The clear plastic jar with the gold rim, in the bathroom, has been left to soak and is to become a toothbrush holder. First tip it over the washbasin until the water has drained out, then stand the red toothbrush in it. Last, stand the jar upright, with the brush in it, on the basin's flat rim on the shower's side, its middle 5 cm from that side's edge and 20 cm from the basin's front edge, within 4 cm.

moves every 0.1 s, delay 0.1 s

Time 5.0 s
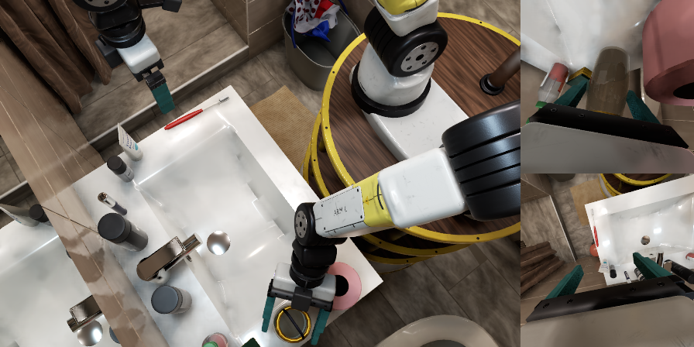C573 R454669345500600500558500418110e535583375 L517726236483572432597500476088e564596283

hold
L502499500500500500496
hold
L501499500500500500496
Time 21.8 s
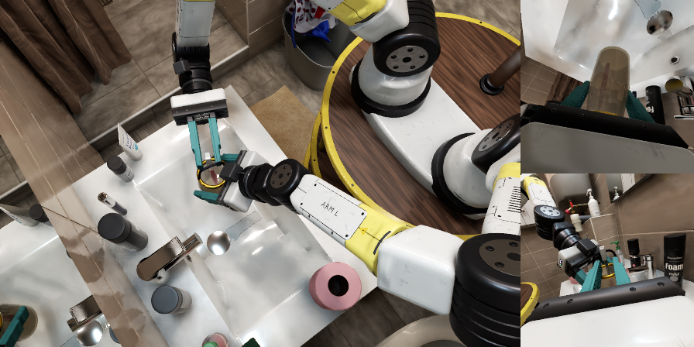C573 R478700316518500402402500482025e494617386 L474719316437572529459500409075e567614252

R496496526501501500500
R493492536503502500500
R492488543506504501507
R491485548509506501500
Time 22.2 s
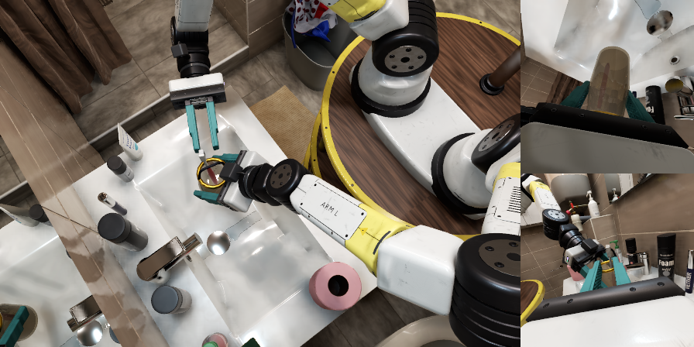C573 R475698327517502401401501483025e496615391 L474719316437572529459500409075e567614252

R491483550511506501512
R490482550512506501500
R490482550512507500505
R490482551512507501500
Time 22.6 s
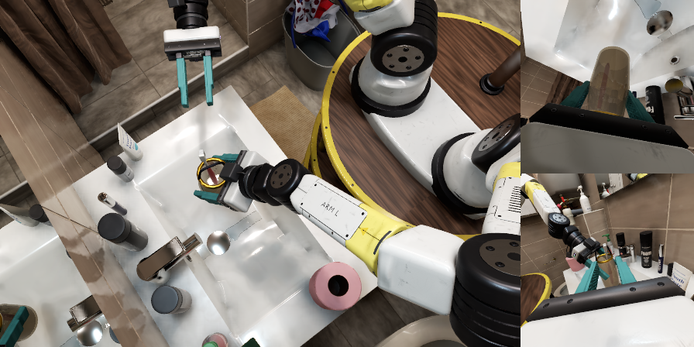C573 R471692348508518402400501493037e508604397 L474719316437572529459500409075e567614252

R490482551512507501505
R490482550511507501500
R492484543510506501500
R495488532507504500500
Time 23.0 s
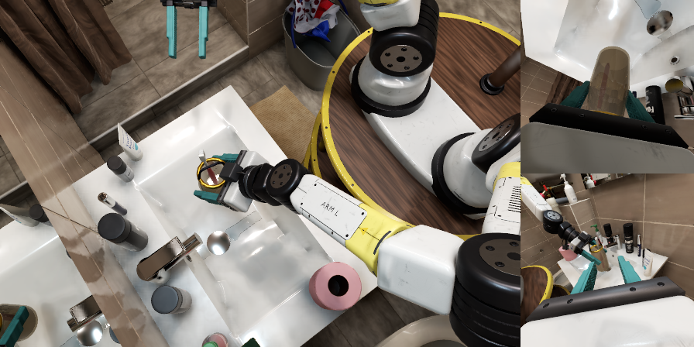C573 R466684371497535407400501504048e518596400 L474719316437572529459500409075e567614252

R497493520504502500500
R499497508502501500500
R501498501501500500503
hold
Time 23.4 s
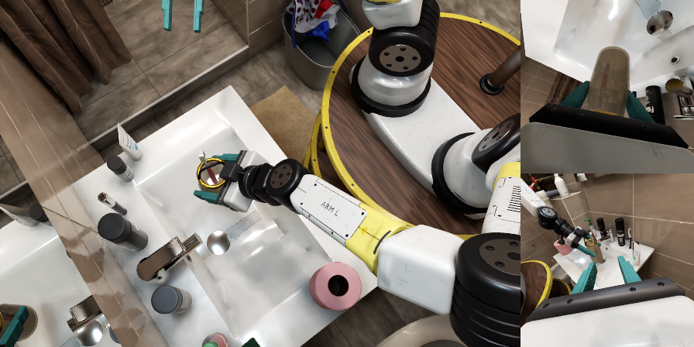C573 R464681381493542410400500508048e521595401 L474719316437572529459500409075e567614252

R502499499
hold
hold
hold
